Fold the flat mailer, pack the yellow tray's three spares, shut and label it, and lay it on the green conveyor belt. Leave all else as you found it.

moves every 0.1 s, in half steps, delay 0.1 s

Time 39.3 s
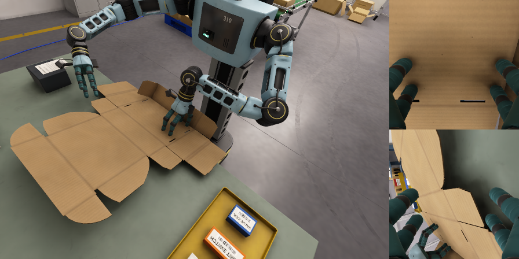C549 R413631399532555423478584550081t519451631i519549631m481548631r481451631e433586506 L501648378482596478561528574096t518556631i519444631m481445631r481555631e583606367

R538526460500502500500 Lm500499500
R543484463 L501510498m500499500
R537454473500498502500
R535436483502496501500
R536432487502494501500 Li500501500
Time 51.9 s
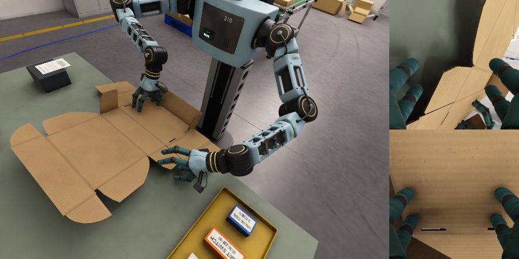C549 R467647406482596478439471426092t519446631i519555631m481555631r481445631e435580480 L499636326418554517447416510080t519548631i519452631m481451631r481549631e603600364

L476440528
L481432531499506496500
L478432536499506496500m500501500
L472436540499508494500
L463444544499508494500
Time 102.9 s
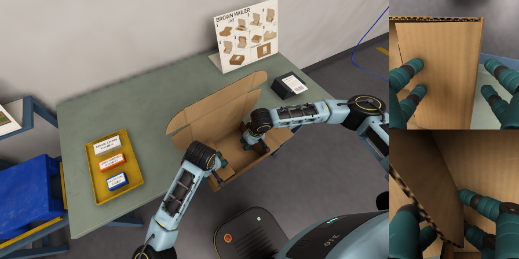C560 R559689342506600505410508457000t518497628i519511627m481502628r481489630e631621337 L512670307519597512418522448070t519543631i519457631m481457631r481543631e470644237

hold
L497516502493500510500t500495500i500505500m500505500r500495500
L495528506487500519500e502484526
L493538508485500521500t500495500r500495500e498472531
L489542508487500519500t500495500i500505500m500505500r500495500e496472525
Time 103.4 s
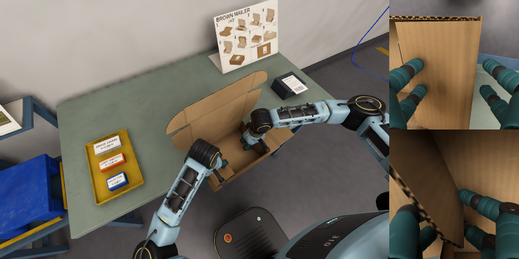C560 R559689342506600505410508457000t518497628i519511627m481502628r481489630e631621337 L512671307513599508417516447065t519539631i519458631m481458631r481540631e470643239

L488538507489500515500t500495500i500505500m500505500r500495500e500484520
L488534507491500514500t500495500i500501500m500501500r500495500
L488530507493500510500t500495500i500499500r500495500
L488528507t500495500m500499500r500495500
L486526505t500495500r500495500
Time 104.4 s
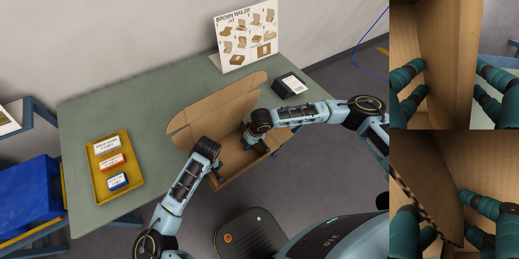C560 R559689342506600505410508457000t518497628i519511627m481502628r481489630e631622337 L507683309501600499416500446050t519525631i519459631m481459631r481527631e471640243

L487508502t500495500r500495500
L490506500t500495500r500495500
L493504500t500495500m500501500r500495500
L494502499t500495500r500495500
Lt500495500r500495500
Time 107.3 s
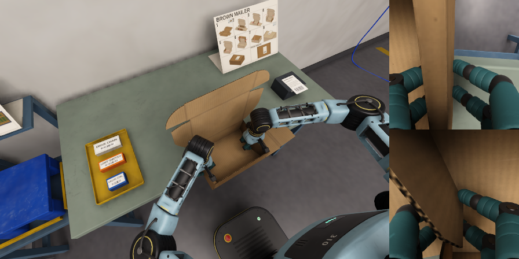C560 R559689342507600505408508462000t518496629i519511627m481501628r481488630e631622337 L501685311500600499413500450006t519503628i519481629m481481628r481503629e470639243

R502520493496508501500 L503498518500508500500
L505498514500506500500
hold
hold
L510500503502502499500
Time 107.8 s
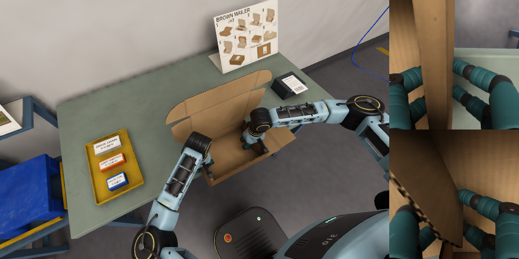C560 R559689343507600505406508466000t518496629i519511627m481501628r481488631e631622337 L500684314500600499411499454006t519503628i519481629m481481629r481503629e471639245

R501520492
hold
R502520493 L507496502504500502500t500490495i500512495m500513495r500483490
R504520495 L504494502511502505500t500501500i500501500m500499500r500499500
L502490499519504509500t500502500i500498500m500498500r500502500
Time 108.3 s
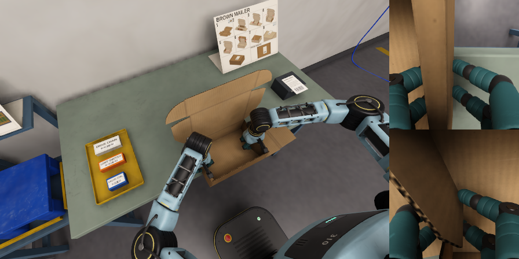C560 R559689343507600505406508466000t518496629i519511627m481501628r481488631e631622337 L500684314499600500411499455007t519504628i519481629m481480629r481503629e471639245

R502520496 L500488497528506514500t500504500i500496500m500496500r500504500
L498484494533512518500t500516501i500489501m500489501r500517500
R502520496496500501500 L498484494538520522500t500530502i500473501m500473501r500534500
L498484494539528526500t500527502i500471500m500470500r500529501
L498484497537534530500i500474499m500484501r500518501
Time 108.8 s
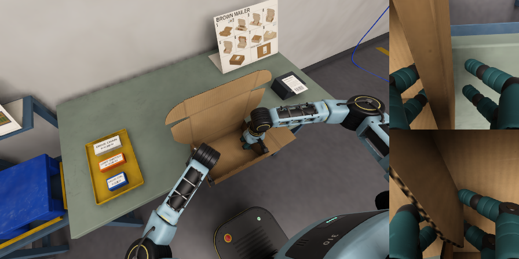C560 R559689343507600504406508466000t518497628i519511627m481501628r481488630e631622337 L500681314488597523408498462048t519526631i519462631m481463630r481525631e467638238

L500484497535536534500i500483498m500499500
L502482499533536538500m500509501r500502500
L504482499529534540500i500497500m500511501
L504482499523534542500i500502501m500508500
L506482501518534541500i500506501
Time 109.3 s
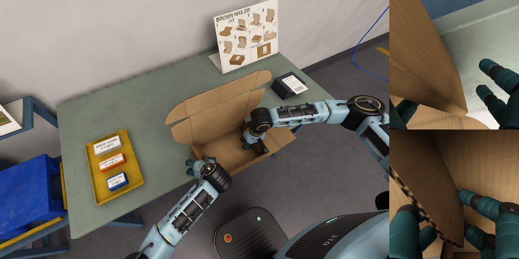C560 R559689343507600504406508466000t518497629i519511627m481501628r481488630e631622337 L499677314474583550404479484081t519536631i519439629m481460631r481537631e464637230

L505482504512534543500t500501500i500509502m500502500
L508484507500536547500i500511502
L511486512485544551500i500513502
L516490518471550556500i500513502
L523494521462554560500i500512501
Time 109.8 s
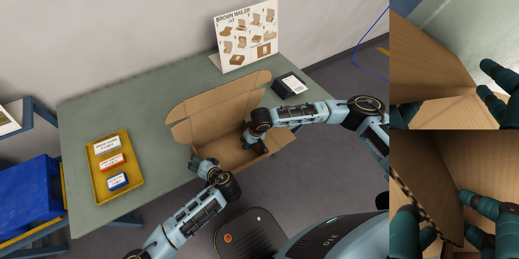C560 R559689343507600504406508466000t518497628i519511627m481501628r481488630e631622337 L501674315465571560413452506076t519537631i519445630m481463631r481537631e464636231

L527500520459558559500i500511501e514474567
L527504517458560558500i500510501
L522506514462552543500
L511506509471534521500
L504508505478518501500i500506500
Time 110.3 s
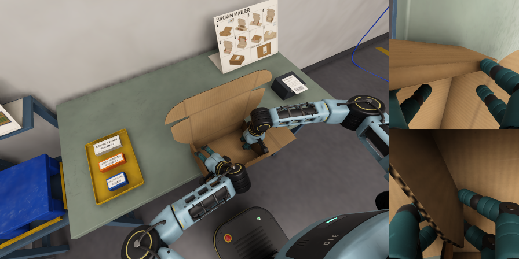C560 R559689343507600504406508466000t518497628i519511627m481501628r481488630e631622337 L506674319459572555453431555067t519537631i519455631m481463631r481537631e467631244

L500512500481508491500i500507499
L502518499482506489500i500505499
L502522499481504487500t500499501i500505500
R502518496 L500522500485504489500t499496501m500504500r500496500
R502512496 L497522502489502491500t499491501i500508500m500510499r500490499
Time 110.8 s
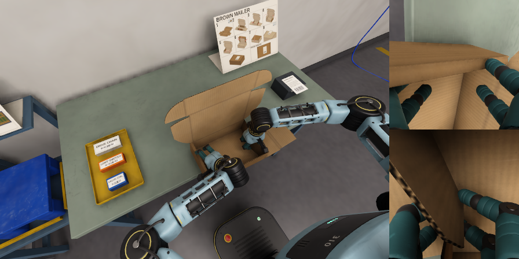C560 R559689342506600504406508466000t518497628i519511627m481501628r481489630e631622337 L507675319465580549454440565067t519544630i519460631m481463631r481537631e467630245

R502506496 Lm500509499
R502500499 L495520504
R502496499
Lr500499500
Ri500490496m500483490 L498520504492500493500
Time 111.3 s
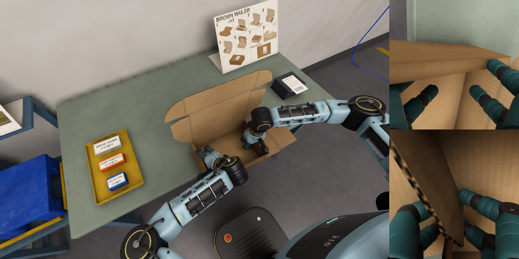C560 R560688342507600503406507466000t518497628i519511627m481502629r481489631e631622337 L507675319465581548453441566065t519545630i519464631m481472630r481527630e467629245

L499520506492494493500
R498506501 L500520507495492494500
R498512501 L502520506495492494500
R498518501 L501520504495494494500t500491501i500498500m500498501r500503501
R498522501 L498520504i500496500m500491501r500510501
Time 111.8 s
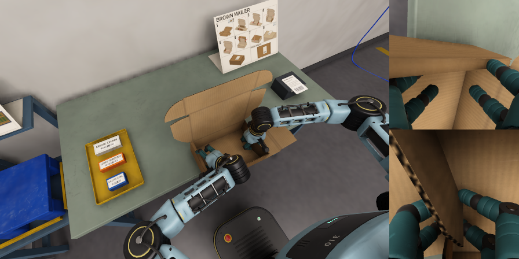C560 R560688342506600503406507466000t518497628i519511627m481502629r481489631e631622337 L508675320463581546451441564061t518545630i519467631m481472630r481527630e468630247

R500524500 Lt500489501
Lt500488501
Lt500486501
Lt500484501
Lt501483501
Lt501482501
L496518505t500481500
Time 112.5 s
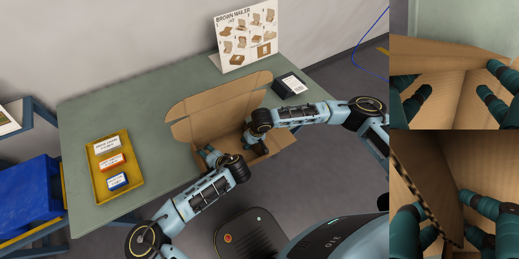C560 R560689342506600504406507466000t518497628i519511627m481502628r481489630e631622337 L508675320463581546451441564064t519544631i519464631m481464631r481537631e468630247

L496510508500500497500t500480500
L493498510506500501500t500479500
L495490511511498505500t500479499
L496486508511496505500
L501488504
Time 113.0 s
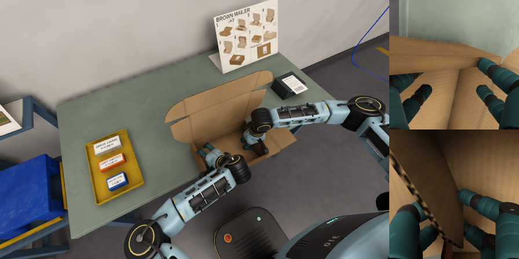C560 R560689342507600504406508466000t518497628i519511627m481502628r481489630e631622337 L507673321460577549453436561052t519532632i519464631m481463631r481537631e468630248

L501494502t500492499
L501498502502500499500t500498499
Lt500503500
Lt500506500
Lt500509501
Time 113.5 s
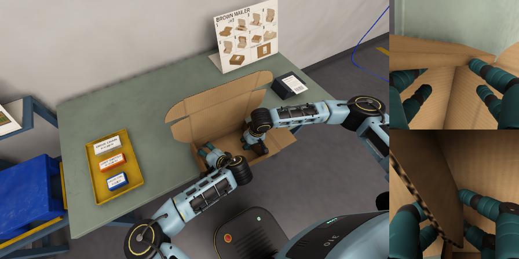C560 R560689342507600504406508466000t518497628i519511627m481502628r481489630e631622337 L507672321459576551453435559045t519525630i519464631m481463631r481537631e468629248

Lt500510501
Lt500508500
hold
L509494506499496496500t500506500i500496500m500496500r500504500
L527480513498488487500
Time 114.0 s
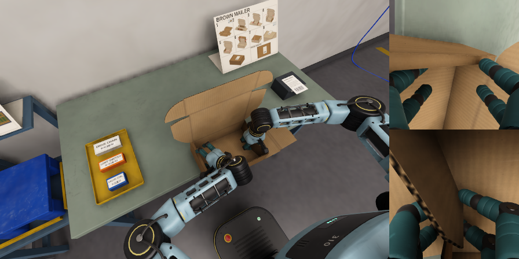C560 R560689342507600504406508466000t518497628i519511627m481502628r481489630e631622337 L507672321459576551453435559056t519536631i519464631m481463631r481537631e468629248

L531466512497470472500r500503500
L517458503499448451500
L500458493503428436500
L492460489505416429500
L492470493505408432500
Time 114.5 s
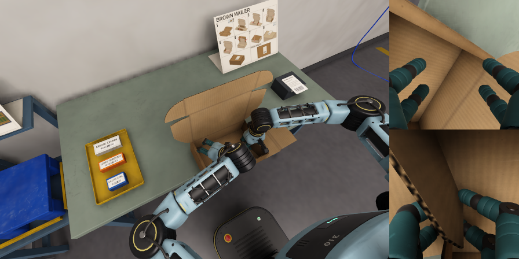C560 R560689342507600504406508466000t518497628i519511627m481502628r481489630e631622337 L511666322467585541425450543065t519541631i519460631m481460631r481540631e471630251

L500480500504402440500e505502506
L509490509504398448500e506484518
L512496513504394455500e506480522
L513500515504392458500e507482520
L513504515504392458500e511494519
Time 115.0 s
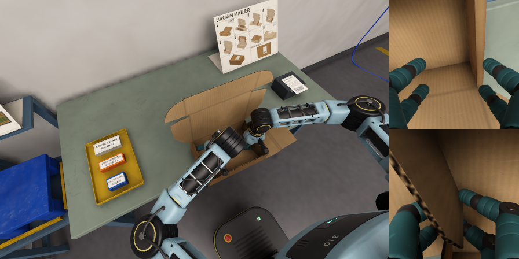C560 R560689342507600504406508466000t518497628i519511627m481502628r481489630e631622337 L512661321483595526406492468065t519541631i519460631m481460631r481540631e472631252

L513508515505390462500e515504517
L513516515505390466500e513504515
L515522517504388472500e516508515
L515526517506388474500
L515532517504388475500
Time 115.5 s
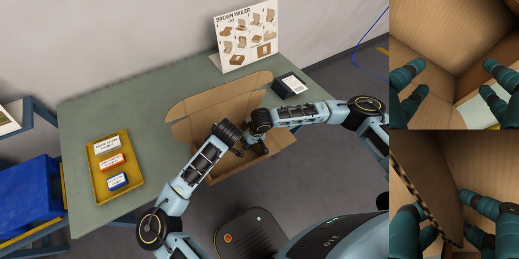C560 R560689342507600504406508466000t518497628i519511627m481502628r481489630e631622337 L515664324490598519459513410065t519541631i519460631m481460631r481540631e474630256

L513540518502388476500
L507560520496398478500
L501582522491420481500
L496592518488446487500
L495588514487468489500
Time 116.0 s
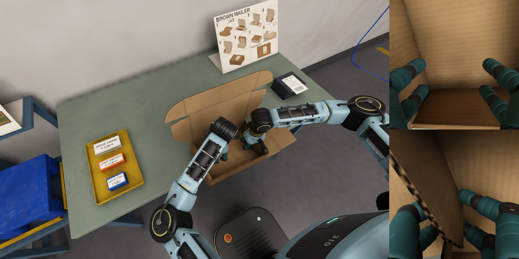C560 R560689342507600504406508466000t518497628i519511627m481502628r481489630e631622337 L516676328495599511532512406065t519541631i519460631m481460631r481540631e480638259

L496576508487482492500
L498564504487492492500
L500548503488498494500
hold
L500518500
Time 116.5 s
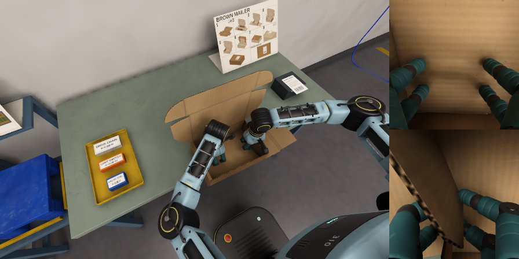C560 R560689342507600504406508466000t518497628i519511627m481502628r481489630e631622337 L516688329500600500542500409065t519541631i519460631m481460631r481540631e485643260

L500518500
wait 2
R501520502t500505498i500495498m500492496r500512495
R504520502t500499500i500499500m500499500r500499500
R506518505t500498500i500502500m500502500r500498500 Lt499500500
R509516506t500496500i500504500m500504500r500496500
R512516506t501485501i500513502m500515501r500488501
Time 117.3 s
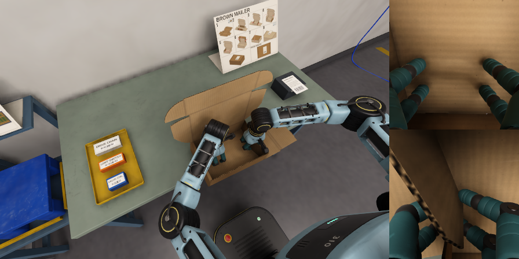C560 R560689342506600504406507466000t518496628i519512627m481503628r481488629e631622337 L516688329500600500543500409065t519541631i519460631m481460631r481540631e485643260

R512510506t501473502i500531503m500533502r500472501 Lr500501501
R509488506497498502500t501454501i500546502m500548501r500458500
R506460505495494504500t501460498i500551499m500550498r500455498
R504432505495492506500t500480499i500546495m500542495r500473498 Li500499501m500499501
R505406506493490508500t500501501i500511499m500508500r500499501e525458504
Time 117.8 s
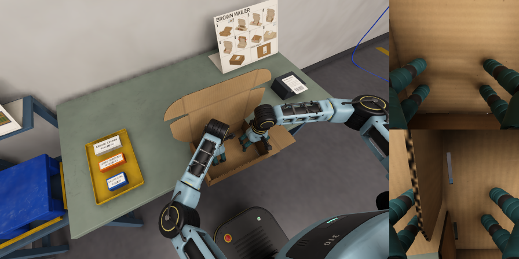C560 R562685343505600501407505464089t519450629i519556630m481549629r481449630e634621337 L516688329500600500542500409065t518541631i519461631m481461631r481541631e485643260

R512396506492490513500t500508502i500487502m500491503r500511502
R525394507490490517500t500507502i500476504m500484504r500512502 Lt500498501r500499501
R551400510486494528500r500508501 Li500497501m500497501
R571410510481496536500i500489501 Lt501498500
R563440509485498531500 Lr500499500
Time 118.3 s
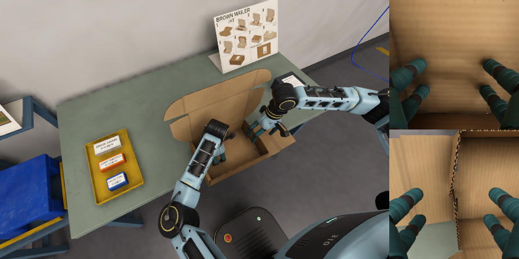C560 R567664344491599495410490459073t519457631i519546631m481545631r481456631e644614336 L516688329500600500542500409064t518541631i519460631m481460631r481541631e485643260

Li500497500m500497500
R511492502495500506500
hold
hold
Li500497500m500497500
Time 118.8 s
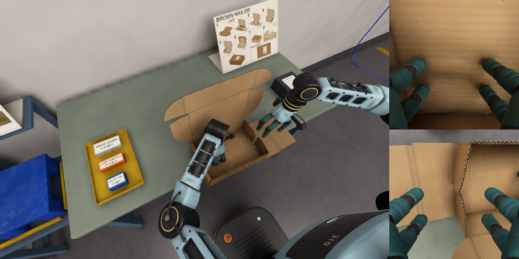C560 R573658345480597489412478459070t519457631i519543631m481543631r481457631e657613333 L516688329500600500542500409064t519540631i519460631m481460631r481541631e485643260

hold
R498500501 Lt500500501
R497502502
hold
Lm500496500
Li500496500
hold
Lm500496501
Lt500501500i500496501
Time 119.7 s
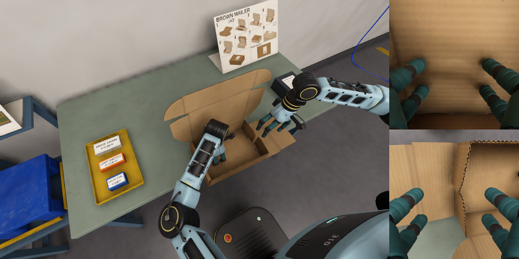C560 R573658345481597489412478459070t519457631i519543631m481543631r481457631e657613333 L516688329500600500543500409064t519540631i519459631m481460631r481541631e485643260

hold
R495502496498498501500
R489502491495496506500
R480502483488492511500e497524500
R472500476485488516500e494538499 Li500497500
R465500469479484523500e492554496 Lm500495500e499500498
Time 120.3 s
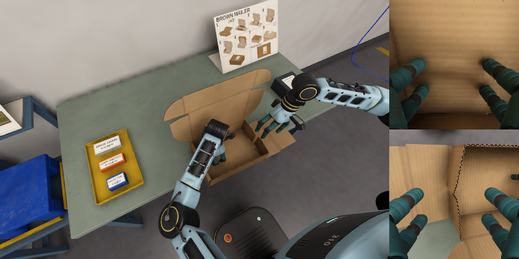C560 R571658343477596485414473457070t519457631i519543631m481543631r481457631e657614333 L516688329500600500543500410065t519540631i519459631m481460631r481541631e485643260

R462498465475482530500e494564492
R463496463471484536500e497576485 Lt500501500
R468492466469486542500e501586477
R474490474465490548500e504592468
R486490488464494553500e510598456 Lt500502500i500498500
